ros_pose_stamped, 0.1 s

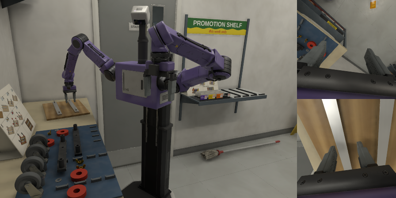R 164 -645 75, 0 0 -100, 92 -39 0, 50. L 437 392 358, 0 0 -100, 0 100 0, 94. Base. Camera 1041 805 550, -76 -58 -27, -61 79 2
right_pose: {position: {x: 0.1639, y: -0.6453, z: 0.0750}, orientation: {x: -0.834, y: -0.551, z: 0.002, w: 0.000}}
right_gripper: {position: 0.0497}
left_pose: {position: {x: 0.4367, y: 0.3917, z: 0.3578}, orientation: {x: 0.000, y: 1.000, z: 0.001, w: 0.000}}
left_gripper: {position: 0.0940}
base: {forward: 0.0000, left: 0.0000, turn_left: 0.000}

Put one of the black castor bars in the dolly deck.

right_pose: {position: {x: 0.2225, y: -0.5992, z: 0.0959}, orientation: {x: -0.839, y: -0.544, z: 0.002, w: 0.000}}
left_pose: {position: {x: 0.4371, y: 0.3921, z: 0.3576}, orientation: {x: 0.000, y: 1.000, z: 0.000, w: 0.000}}
